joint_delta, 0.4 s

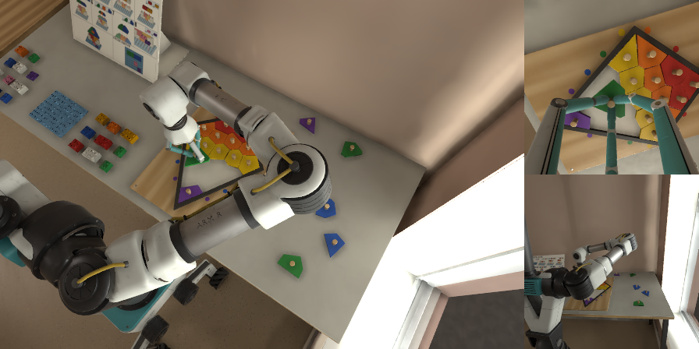R joints 118 33 -104 120 -85 77 -53, 437 -31 74, 7 2 -100, 74 -67 4, 10, tips 0 -12 199, 9 5 199, -10 6 199. Torso joints 200. Base. Camera 208 -473 941, 31 25 -92, 61 -80 -1

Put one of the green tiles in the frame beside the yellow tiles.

R464466493487463476453490t500505499i492496497m507496497 B500500500
